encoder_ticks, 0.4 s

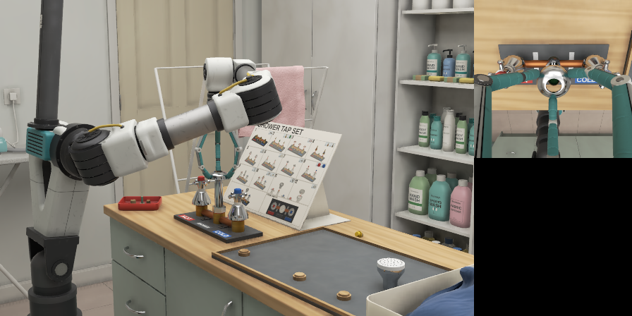R joints 119 35 -94 99 -70 96 8, 486 -64 1039, 0 0 -100, -55 -84 0, 50, tips 0 -30 199, 28 17 199, -28 16 199. Torso joints 270. Base. Camera -576 -1606 1430, 58 79 -18, 81 -59 -1
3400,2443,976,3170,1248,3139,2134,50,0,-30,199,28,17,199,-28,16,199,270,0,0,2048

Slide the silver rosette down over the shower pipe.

3371,2449,964,3193,1221,3109,2144,36,0,-18,196,12,7,195,-12,7,194,270,0,0,2048
